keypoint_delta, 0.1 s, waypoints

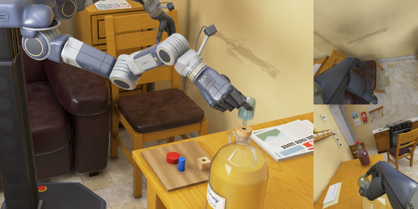R 244 550 1064, 80 59 13, 16 0 -99, 22, tips 15 21 124, 14 72 125, 7 45 63, -10 43 56, -22 42 51. L 55 679 1898, 3 100 -5, -61 -2 -80, 96, tips 15 12 123, 21 -106 124, 4 -106 125, -13 -107 122, -28 -104 102. Base. Camera 950, 1 47 88, 100 -2 0

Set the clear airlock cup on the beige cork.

R501506502503501486498501516t502522494i503479494m500499501r500500500l500500500 L500500500500500500500500500 B500500500
